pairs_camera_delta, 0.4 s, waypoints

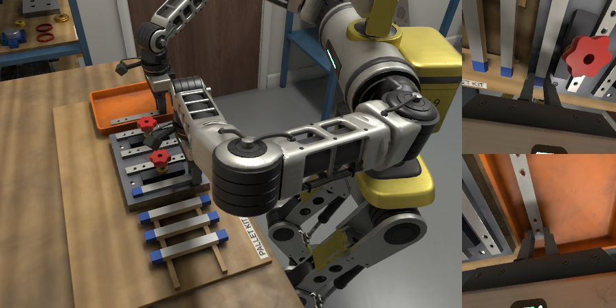R -189 -120 1092, -1 75 66, -37 -62 69, 19. L -80 44 883, 0 74 67, -37 -62 69, 19. Base. Camera 1520, 0 -75 -67

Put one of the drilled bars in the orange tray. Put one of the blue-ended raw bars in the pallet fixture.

R: position x=+1 y=+1 z=+1 grip=+10 | L: position x=+1 y=+0 z=+0 rotation rx=+0.0 ry=+0.4 rz=-0.4 grip=+15 | base forward=+0 left=+0 turn_left=+0.0
